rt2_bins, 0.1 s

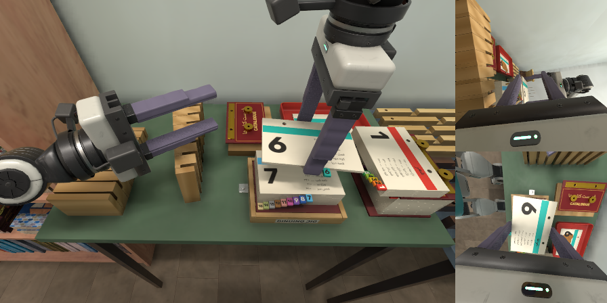R 393 -135 159, 0 0 -100, 99 -12 0, 103. L 425 33 196, 49 -87 0, 0 0 100, 56. Base. Head 0 50. Camera 147 0 421, 64 0 -77, 0 -100 0

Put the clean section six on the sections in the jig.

0 128 128 123 128 128 132 51 128 128 128 128 128 128 144 128 128 128 128 128
